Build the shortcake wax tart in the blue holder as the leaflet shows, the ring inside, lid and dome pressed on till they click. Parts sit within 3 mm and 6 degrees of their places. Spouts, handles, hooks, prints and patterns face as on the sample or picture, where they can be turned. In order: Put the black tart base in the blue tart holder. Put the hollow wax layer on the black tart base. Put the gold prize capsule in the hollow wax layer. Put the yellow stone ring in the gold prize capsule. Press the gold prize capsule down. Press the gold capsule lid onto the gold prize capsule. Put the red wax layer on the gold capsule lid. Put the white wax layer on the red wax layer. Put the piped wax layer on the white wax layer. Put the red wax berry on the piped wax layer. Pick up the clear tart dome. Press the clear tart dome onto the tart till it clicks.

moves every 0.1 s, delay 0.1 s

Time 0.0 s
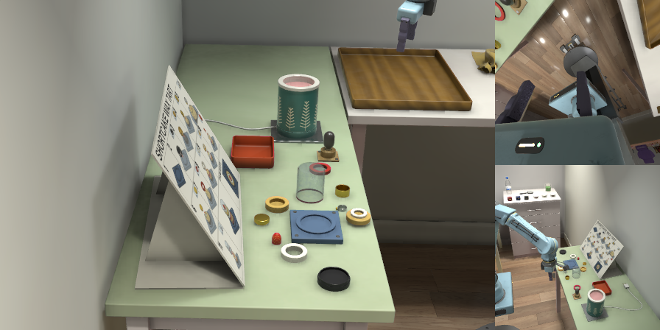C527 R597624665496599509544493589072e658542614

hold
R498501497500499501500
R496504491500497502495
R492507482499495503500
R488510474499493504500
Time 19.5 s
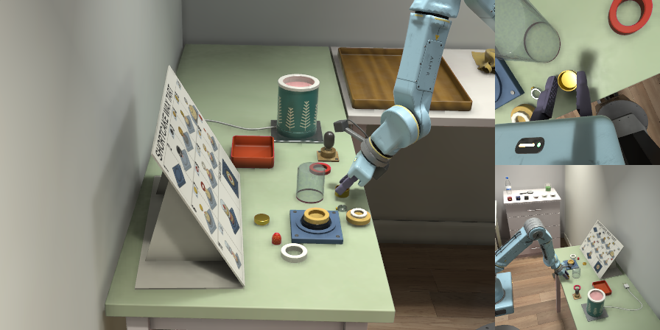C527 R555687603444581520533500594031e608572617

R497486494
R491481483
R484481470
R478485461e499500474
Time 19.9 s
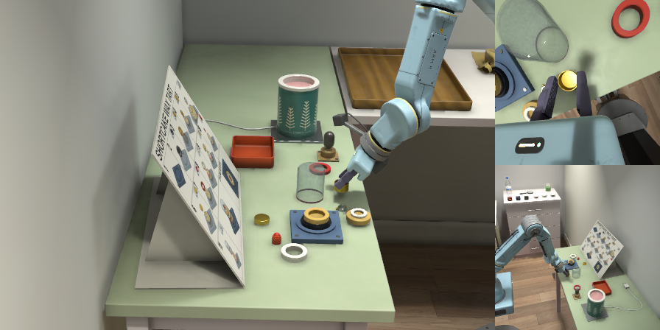C527 R553682600444581520533500594031e611568613

R476489455e495506474
R475490453e493509474
R477491454e492511476
R480494462e491512481
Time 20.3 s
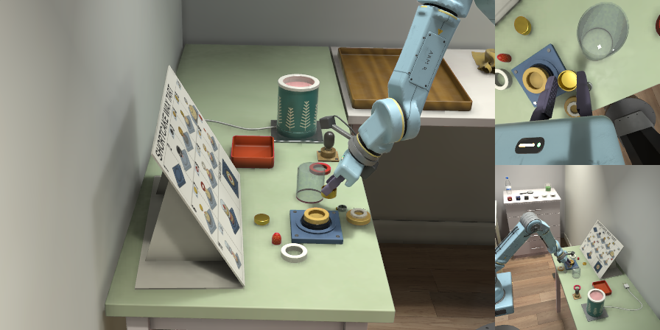C527 R545676584444581520533500594031e610570601

R485499472
R492507485
R497508495
R499504500
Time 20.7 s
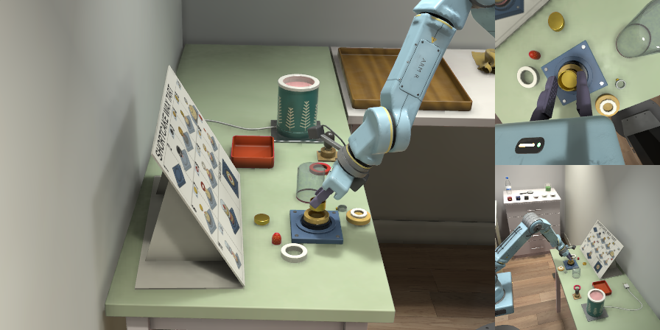C527 R537675568444581520533500594031e607575595

hold
hold
R500502500
R500504500
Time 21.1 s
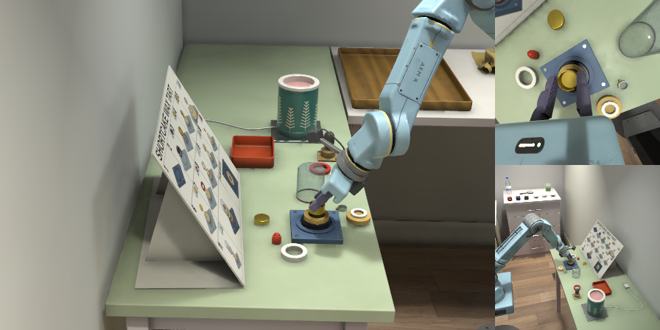C527 R537677568444581520533500594031e606575594

R500505500
R500505500
R501506500
R501506500
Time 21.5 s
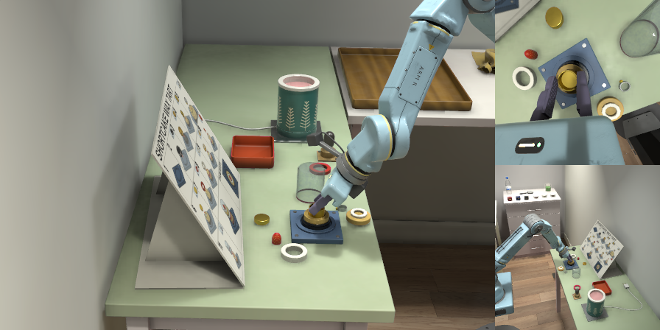C527 R537679568444581520533500594031e605576594

R500505500
hold
hold
R500501500500500500509
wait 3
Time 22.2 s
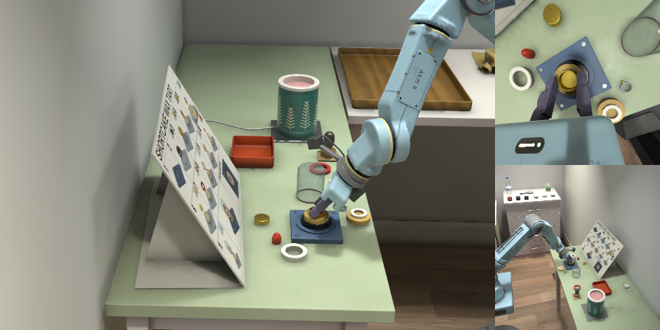C527 R537680568444581520533500594031e605577593

hold
hold
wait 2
R500499501
R501498503
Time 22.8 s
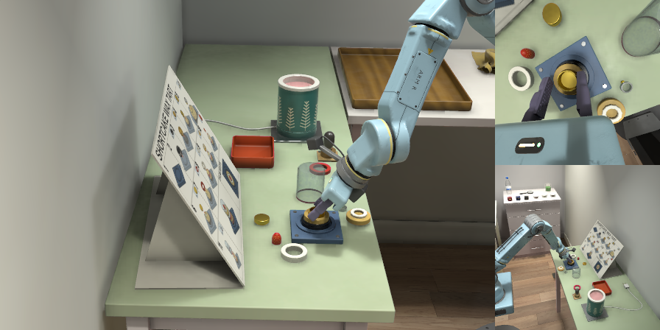C527 R537681568444581520533500594040e605578593

R501496504
R501493502
R503491502499500499500
R510490507498500495500
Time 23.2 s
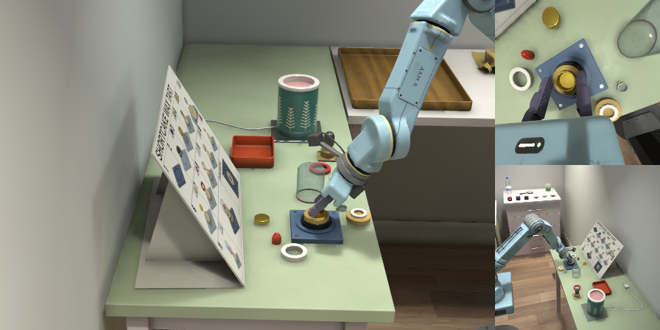C527 R537679569444581520533500594040e606576594

R517492513497500491483
R523498517495501488500
R527503519494500486500
R528505521494500485500e503496535
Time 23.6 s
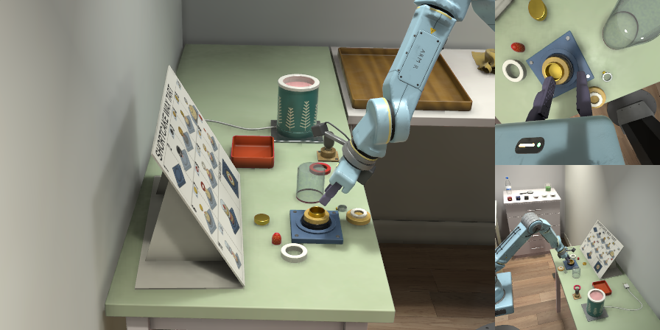C527 R544676574455588516534500594030e609571602

R526507520495500486500e501499536
R522509518495500487500
R515511514496500490500
R507511509
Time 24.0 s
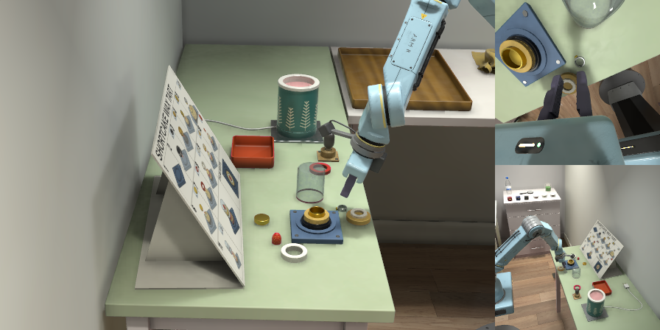C527 R555679583473596509533500594023e609570616

R501509503499501498500
R499504501
hold
hold
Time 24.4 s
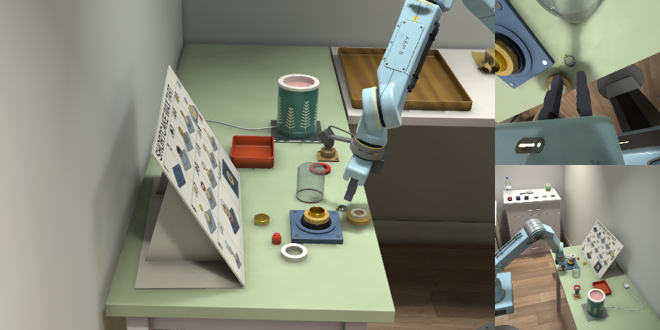C527 R557682585478597508534500594023e607572619

hold
R497503500
R495507501
R493512502501499500500
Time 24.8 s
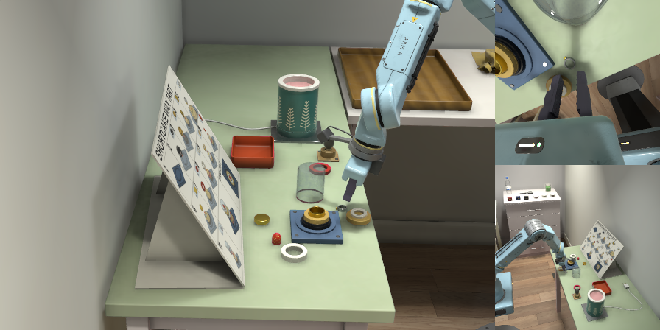C527 R556683586478597508534500594023e607573619

R491516502
R493514501500500500500
R497510501
R499504499
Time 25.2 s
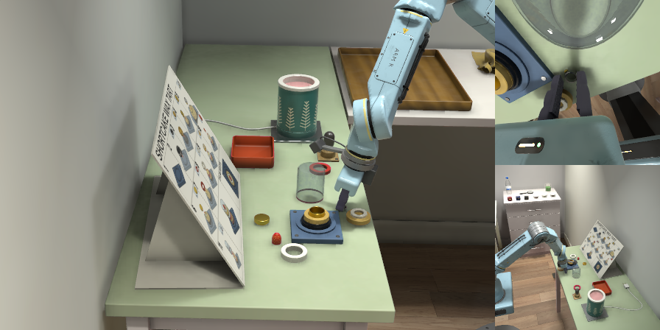C527 R553689586479597508533499594023e603577618

hold
R499500499
R499500500500500500495
hold
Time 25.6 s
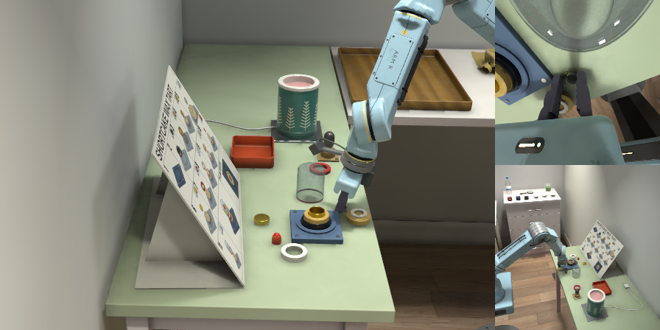C527 R552690586478597508534500594023e602578618

hold
hold
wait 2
R500495500
R500489499500498500500
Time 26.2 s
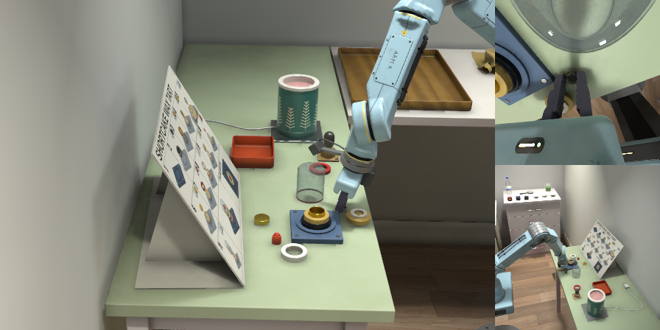C527 R552690586478597508534500594019e602578618

R498485496500489500500
R495484494500479500500
R493488492500472500500
R493492490500468500500
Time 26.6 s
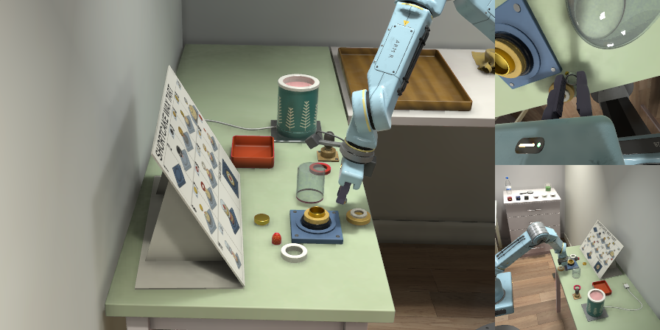C527 R551684584477597505518499598019e604576622

R493495489500467500500e494516527
R493496490500467500500
R492496490500467500500
R493496489500467499500
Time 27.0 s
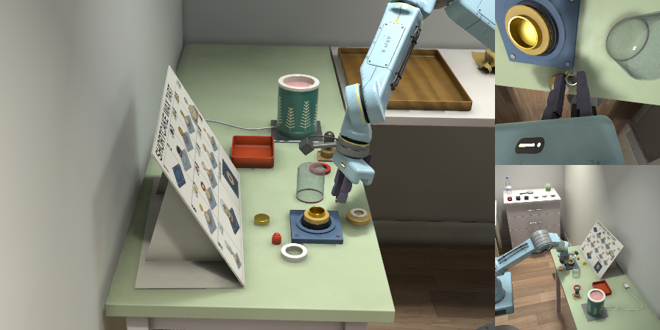C527 R548681579478597493463499593019e602582632

R493496490500466499500
R493496491499466500500
R494496490499466500500
R494497490500467500500e489528511
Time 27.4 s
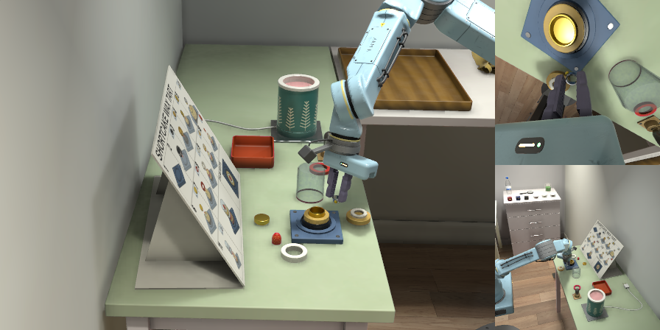C527 R546679575485598484426499568019e598592641

R494497490500467500500e489528507
R494497491500467500500e489526502
R494496490500467500500e489524497
R494496490500467500500e489523494
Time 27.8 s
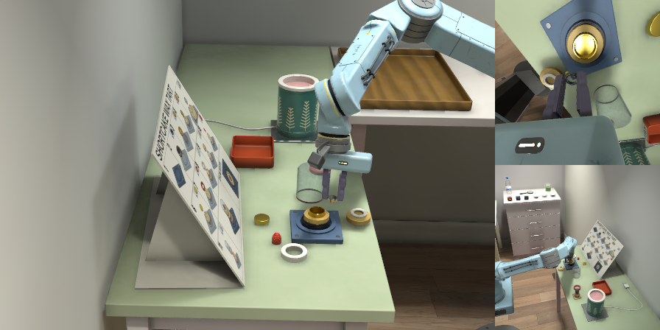C527 R543677570496598478401500517019e593604644

R494496491500467500500e489522491
R494496492500467500500e490519488
R494497491500467500500e489519484
R494497491500467500500
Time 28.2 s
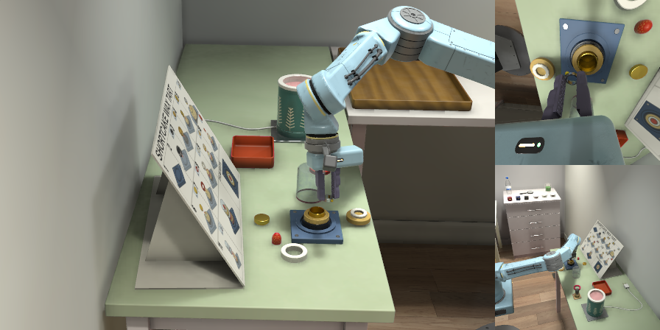C527 R540676566508598479406500467019e588614640

R494497492500467500500
R494497492500467501500
R494499492500468501500
R495502493501471500500
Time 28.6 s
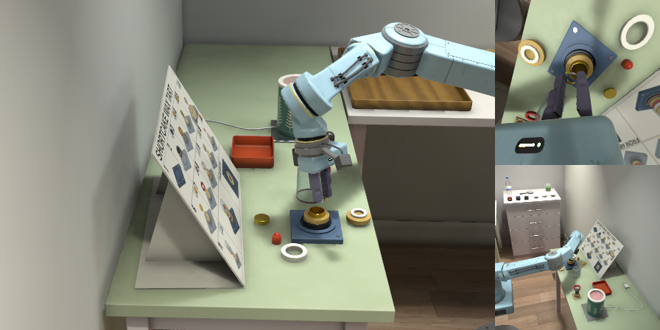C527 R538674563516598485433500426019e585620632

R496506495501481500500
R498508497500491500500
R499505500
hold
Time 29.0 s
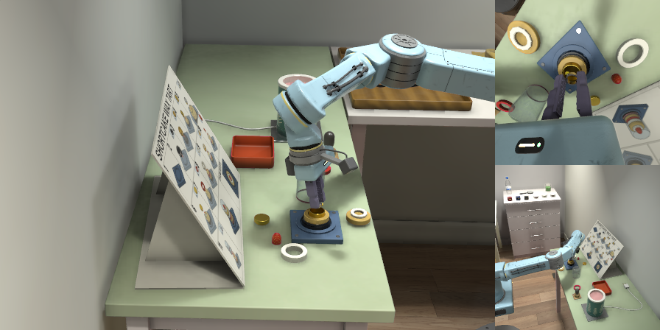C527 R536677561520598490454501411019e583624625

hold
hold
R501502501
R501504501
R500505501
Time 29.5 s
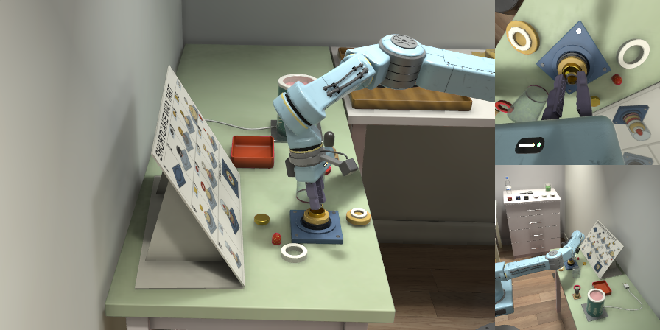C527 R536677561520598490454501411019e583624625

R500505500
R500505500e499507501
R500504500
hold
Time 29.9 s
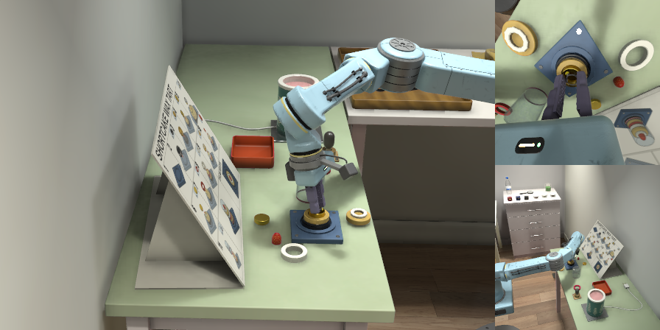C527 R537679561520598490454501411019e582626625

R500501500
hold
hold
R500501500500499500509
